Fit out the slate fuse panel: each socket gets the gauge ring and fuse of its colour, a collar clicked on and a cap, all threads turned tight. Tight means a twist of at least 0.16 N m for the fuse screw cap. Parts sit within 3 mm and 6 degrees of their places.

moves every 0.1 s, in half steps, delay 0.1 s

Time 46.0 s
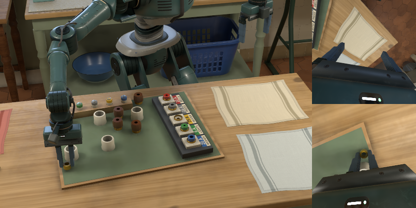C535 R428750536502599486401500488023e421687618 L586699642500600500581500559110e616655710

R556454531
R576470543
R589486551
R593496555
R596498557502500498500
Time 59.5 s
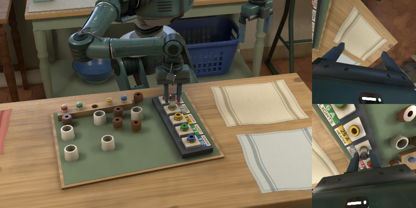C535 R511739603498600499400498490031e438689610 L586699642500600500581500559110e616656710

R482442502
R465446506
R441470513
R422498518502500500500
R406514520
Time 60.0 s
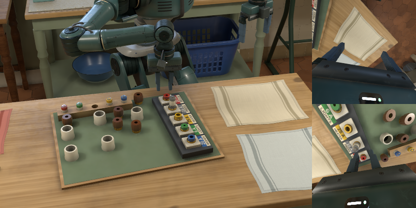C535 R499728605498600499400498491031e427685614 L586699642500600500581500559110e616656710

R400520523
R398522523
R400522523502500498500
R400522523
R402520522
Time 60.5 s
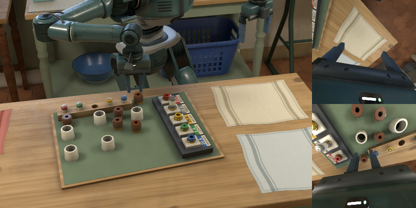C535 R475733611499600500400499490031e406680629 L586699642500600500581500559110e616656710

R410520519
R424520518500500500500
R445520513
R463520507
R482512502
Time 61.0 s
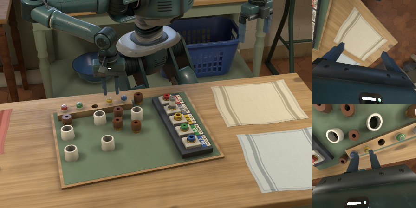C535 R456739615500600500400500490031e392671650 L586699642500600500581500559110e616656710

R494504501
hold
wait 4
R500518500
R498536500
R498542500
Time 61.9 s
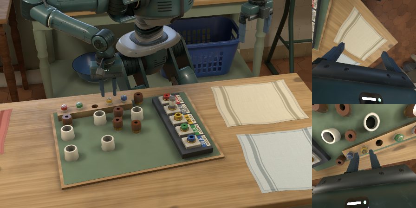C535 R454741616500600500400500490031e391670652 L586699642500600500581500559110e616656710

R500534500498500500500
R500520500
hold
hold
R500500500500500500480
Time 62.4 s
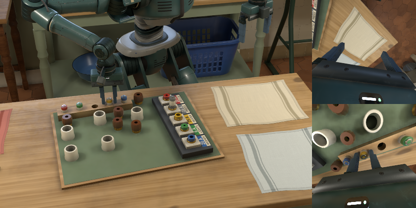C535 R454748616499600500400499490031e392671650 L586699642500600500581500559110e616656710

hold
hold
hold
hold
hold
R500476500
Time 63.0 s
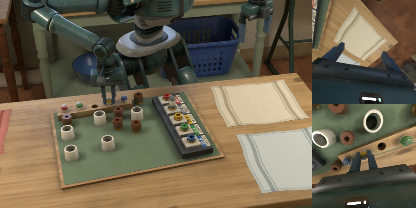C535 R454748616499600500400499490021e392671650 L586699642500600500581500559110e616656710

R502450498
R504426498
R511416495
R534432484
R559456472
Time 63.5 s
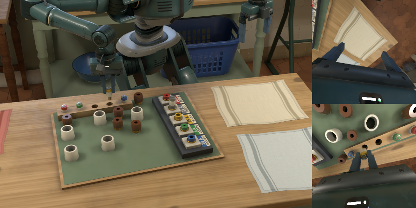C535 R455734615500600499400500490021e391670652 L586699642500600500581500559110e616656710

R582482462
R596498458
R601506455500502500500e580540399
R601504455e588532412
R601504453e589526424
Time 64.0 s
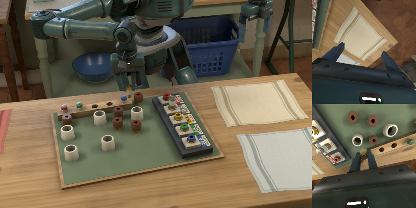C535 R476729606499600500400499491021e406680630 L586699642500600500581500559110e616655710

R599506455
R601506453
R599506455
R586504461
R574506467
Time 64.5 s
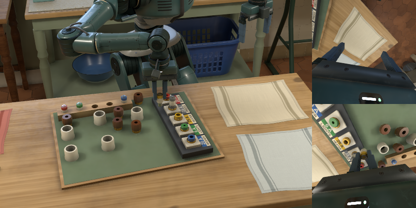C535 R502730593499600500400499491021e431686613 L586699642500600500581500559110e616655710

R553512473
R534514482
R517510492
R508504497
hold
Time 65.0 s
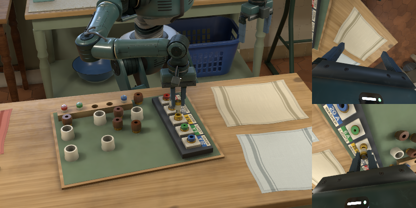C535 R515732587499600500400499491021e444688609 L586699642500600500581500559110e616655710

hold
R498500500
hold
hold
hold
R500506502
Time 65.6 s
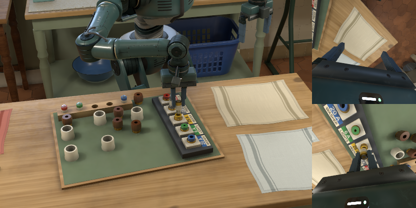C535 R515733587499600500400499491021e444689609 L586699642500600500581500559110e616655710

R498512502
R498514502
R498512500
hold
R500502500
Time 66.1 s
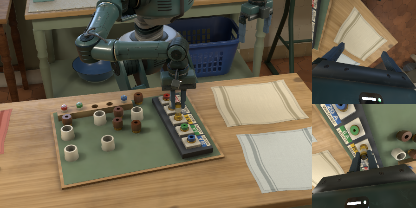C535 R515735588499600500400499491021e444689609 L586699642500600500581500559110e616655710

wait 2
R500506502
R500514502
R500516500
R500514500
R500510500
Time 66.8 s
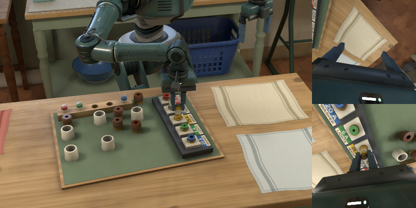C535 R515738588499600500400499491021e444690609 L586699642500600500581500559110e616655710

hold
hold
R500500500500500500510
hold
hold
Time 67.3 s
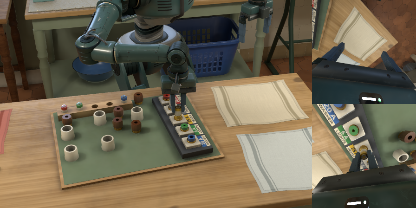C535 R515739588499600500400499491026e444691609 L586699642500600500581500559110e616655710

hold
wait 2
R500476500
R496452500
R476440505
R453448510
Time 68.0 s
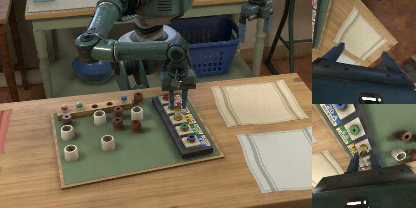C535 R515734588500600500400499491031e444689609 L586699642500600500581500559110e616655710

R425470515
R408496522
R396512525
R394516525
R390516526
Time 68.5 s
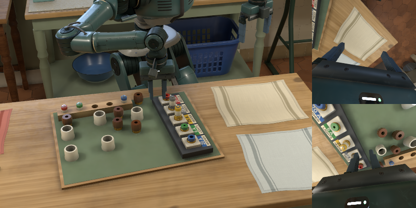C535 R495728592500600499400500491031e425685615 L586699642500600500581500559110e616655710

R388514526
R388514526
R391514528
R388514526
R388514526e441458594
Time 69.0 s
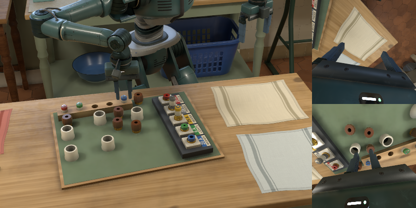C535 R463733600500600500400500491031e397674640 L586699642500600500581500559110e616655710

R388516526e450462597
R392514525
R402514522
R416514521
R435516514
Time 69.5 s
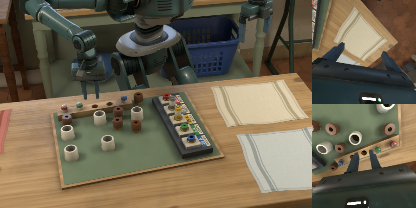C535 R436737607500600500400500491031e388665663 L586699642500600500581500559110e616655710

R457518509
R478512505
hold
hold
R500500500
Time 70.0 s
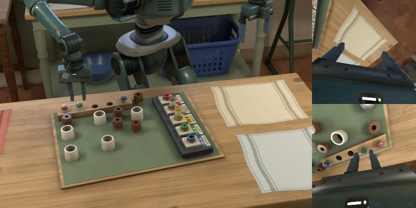C535 R428740609500600500400500491031e387664667 L586699642500600500581500559110e616655710

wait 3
R500518500500502500500
R502536500
R502542500
R500536500e501510490
R498520500
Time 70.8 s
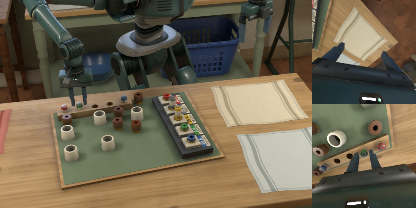C535 R429746609500600501400500492031e387664665 L586699642500600500581500559110e616655710

hold
hold
R502500500500500502481
hold
R500500502500500500500
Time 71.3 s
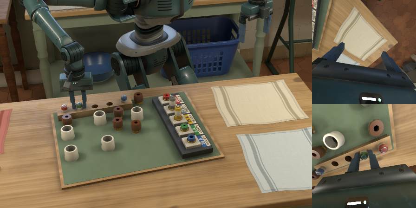C535 R429748609499600500400499492023e387665664 L586699642500600500581500559110e616655710

hold
R500500500
hold
hold
R500478500
R500454500
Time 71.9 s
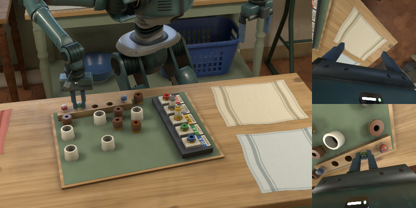C535 R428748609499600501400499492021e387665664 L586699642500600500581500559110e616655710

R504430498
R511422495
R534432486
R560456476
R583480468
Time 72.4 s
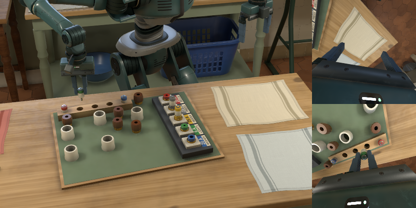C535 R433731607499600500400499492021e387664666 L586699642500600500581500559110e616655710

R592496464
R598502462
R600502461
R600502461
R600502461
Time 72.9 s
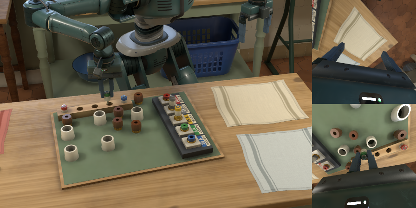C535 R458730597499600500400499492021e396673643 L586699642500600500581500559110e616655710

R600502459
R602502459e577538424
R602502461
R600500461
R598502462
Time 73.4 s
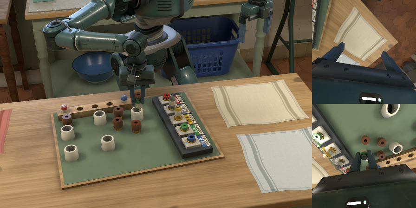C535 R484730586499600500400499492021e416684621 L586699642500600500581500559110e616655710

R600502459
R598502462
R596502462
R582502466
R569504471
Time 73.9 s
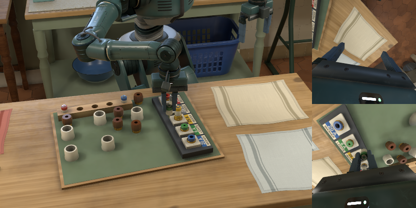C535 R510730576499600501400499492021e442689609 L586699642500600500581500559110e616655710

R550510480
R534514486
R517510492
hold
hold
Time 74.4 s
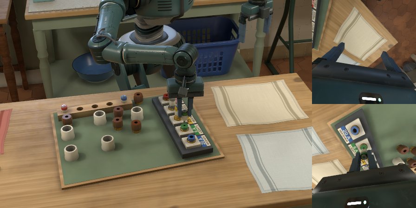C535 R520732572499600500400499492021e455689607 L586699642500600500581500559110e616655710

hold
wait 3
R502506498
R502512498
R502514500
R500510502
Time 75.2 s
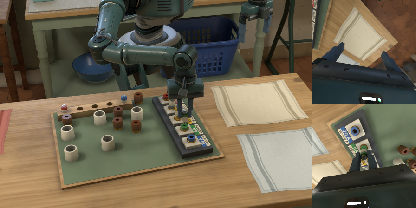C535 R520733572499600500400499492021e455690607 L586699642500600500581500559110e616655710

R500506502
hold
hold
hold
R500508500
R500514500
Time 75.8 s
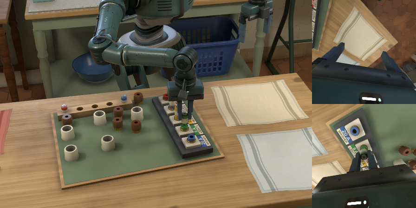C535 R520735572499600500400499492021e455691607 L586699642500600500581500559110e616655710

R500518500
R500514500
R500508502
hold
R500500500
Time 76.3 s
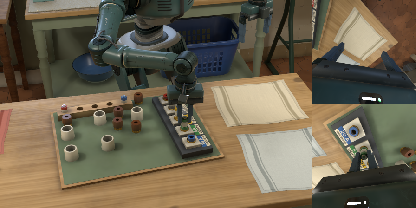C535 R520738572499600500400499492021e455692607 L586699642500600500581500559110e616655710

hold
R500500500500500500510
hold
hold
hold
hold
